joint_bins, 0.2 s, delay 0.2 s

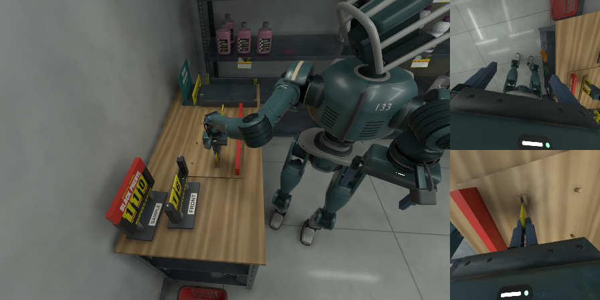R joints 97 -1 119 121 100 61 35, 243 -477 81, 0 -1 -100, 42 -91 1, 4. L joints 128 26 -99 93 -55 96 -113, 409 79 419, 0 0 -100, 0 -100 0, 110. Torso joints 480. Base. Camera 772 -80 863, -54 -36 -76, -50 87 -5

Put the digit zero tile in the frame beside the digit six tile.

141 122 113 133 109 136 136 0 128 128 128 128 128 128 128 255 128 128 128 128
